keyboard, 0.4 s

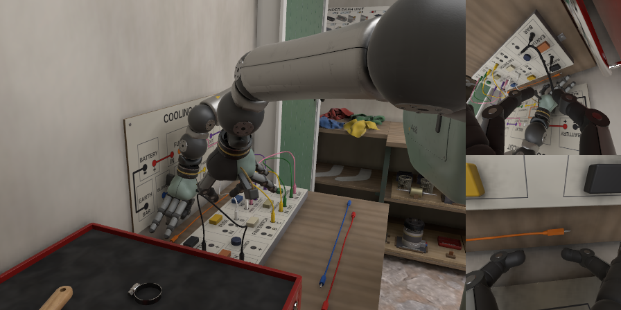R -156 498 960, -22 98 -2, -34 -9 -94, 45, tips 0 -32 129, 23 103 129, 0 30 130, -23 100 131. L -16 306 719, -12 84 53, -93 9 -36, 24, tips 0 22 145, 23 -102 129, 0 -20 147, -23 -102 130. Base. Camera 544, 0 29 96, 100 -1 0

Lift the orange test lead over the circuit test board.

R> a8 f38 s3 q1 j1
